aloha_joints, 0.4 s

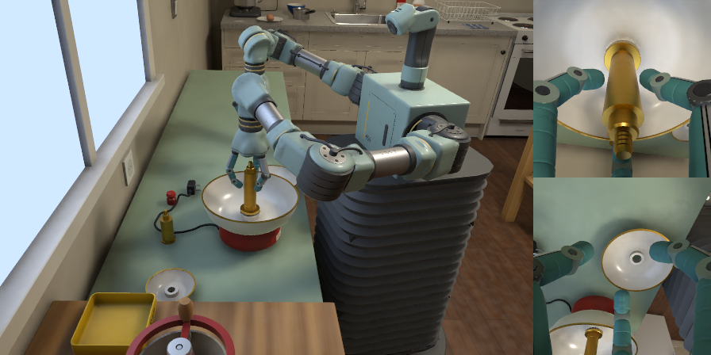R joints 109 50 -85 117 -115 127 53, 407 -236 202, -1 0 -100, -87 48 1, 59, tips 0 -38 146, 32 19 146, -33 19 146. L joints 95 23 -75 98 -133 134 146, 484 83 165, 0 0 -100, -50 86 0, 38, tips 0 27 147, 24 -14 146, -23 -14 146. Torso joints 261. Base. Camera 680 1027 733, -21 -84 -50, -97 23 3
[1.658, 0.407, -1.313, 1.707, -2.328, 2.346, 2.553, 0.27, 0.000, 0.027, 0.147, 0.024, -0.014, 0.146, -0.023, -0.014, 0.146, 1.911, 0.874, -1.488, 2.039, -2.002, 2.220, 0.927, 0.42, 0.000, -0.038, 0.146, 0.032, 0.019, 0.146, -0.033, 0.019, 0.146, 0.261, 0.000, 0.000, 0.000]

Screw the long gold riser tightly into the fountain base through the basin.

[1.645, 0.404, -1.294, 1.709, -2.358, 2.376, 2.701, 0.27, 0.000, 0.026, 0.147, 0.024, -0.014, 0.146, -0.023, -0.013, 0.146, 1.911, 0.874, -1.488, 2.039, -2.002, 2.220, 0.927, 0.42, 0.000, -0.037, 0.146, 0.032, 0.019, 0.146, -0.033, 0.019, 0.146, 0.261, 0.000, 0.000, 0.000]
